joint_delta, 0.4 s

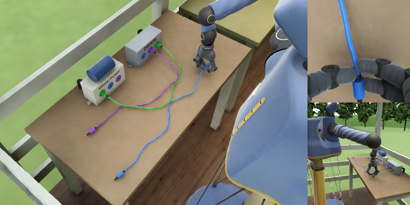R joints 57 86 -83 131 -77 -20 159, 399 -532 38, -4 -8 -100, 90 -43 0, 4, tips 0 -15 159, 15 6 160, -15 18 160. Torso joints 879. Base. Camera 242 642 1274, 22 -55 -81, -93 -37 0

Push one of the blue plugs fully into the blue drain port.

R527468526497431523450496t500511494i500491495m500491496 B500500500
